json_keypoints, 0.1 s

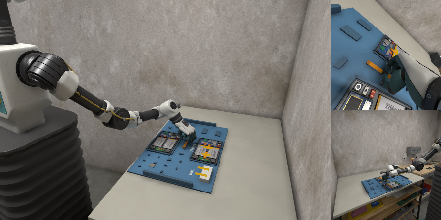R 552 -452 15, 0 0 -100, 18 -98 0, 1, tips 18 34 106, 18 57 108, 7 43 71, -10 40 63, -21 40 57. Base. Camera -434 -900 682, 79 47 -40, 51 -86 0
{"arm": {"points": [551.7, -453.0, 134.7, 549.9, -442.0, 14.8, 553.6, -462.9, 14.7], "thumb": [17.9, 34.0, 106.1], "index": [18.4, 56.9, 108.0], "middle": [6.7, 43.5, 71.1], "ring": [-10.1, 40.1, 63.4], "little": [-21.1, 39.6, 57.2]}, "base": [0.0, 0.0, 0.000]}

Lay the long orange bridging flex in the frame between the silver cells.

{"arm": {"points": [551.2, -453.3, 142.7, 549.5, -442.9, 22.8, 553.0, -462.6, 22.7], "thumb": [18.1, 38.8, 104.1], "index": [19.5, 51.6, 105.9], "middle": [6.7, 43.5, 68.1], "ring": [-10.2, 40.1, 61.3], "little": [-20.8, 39.3, 55.5]}, "base": [0.1, 0.0, 0.000]}
